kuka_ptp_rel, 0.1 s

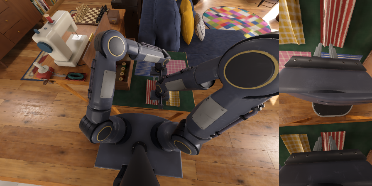R joints -51 28 -25 136 -13 28 37, 277 -92 39, 0 0 -100, -4 100 0, 24. L joints -28 58 13 82 -32 58 57, 459 -85 40, 0 0 -100, 1 100 0, 24. Torso joints 404. Base. Head 6 64. Camera 34 5 656, 43 4 -90, 10 -99 0

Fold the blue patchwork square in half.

R: PTP_REL {A1 0.53, A2 -1.78, A3 0.58, A4 -0.75, A5 -0.58, A6 2.29, A7 -2.42}
R: GRIP(30.9)
L: PTP_REL {A1 0.85, A2 -0.97, A3 0.76, A4 -0.09, A5 -0.25, A6 1.13, A7 -3.40}
L: GRIP(33.7)
